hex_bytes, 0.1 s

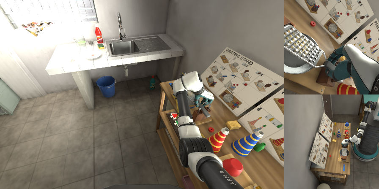R 339 550 473, 5 99 -13, 96 -1 28, 19, tips 16 30 124, 24 64 125, 6 64 125, -10 43 56, -22 42 51. Base. Head -1 43. Camera 657, 0 70 71, 100 0 0

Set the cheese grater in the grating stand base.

800800800800800800D027F97B880D80682E807806827807800800800800800800800800800800800
